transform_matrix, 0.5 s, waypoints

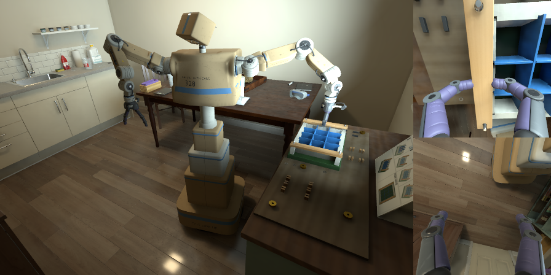R 295 -367 148, 0 0 -100, 0 100 0, 126, tips 0 -74 146, 0 74 147. L 1 727 90, 0 1 -100, 96 -27 0, 28, tips 0 23 129, 0 -21 130. Base. Camera 1321 432 713, -82 -28 -49, -29 96 -6
right matrix: -1.000 0.001 -0.002 0.295 0.001 1.000 0.000 -0.367 0.002 0.000 -1.000 0.148; gripper: 0.126; thumb: 0.000 -0.074 0.146; index: 0.000 0.074 0.147
left matrix: 0.271 0.963 0.005 0.001 0.963 -0.271 0.009 0.727 0.010 0.002 -1.000 0.090; gripper: 0.028; thumb: 0.000 0.023 0.129; index: 0.000 -0.021 0.130
base: 0.000 0.000 0.000

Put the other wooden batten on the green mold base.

left matrix: 0.271 0.962 0.005 0.000 0.962 -0.271 0.009 0.727 0.010 0.002 -1.000 0.085; gripper: 0.013; thumb: 0.000 0.011 0.123; index: 0.000 -0.002 0.120
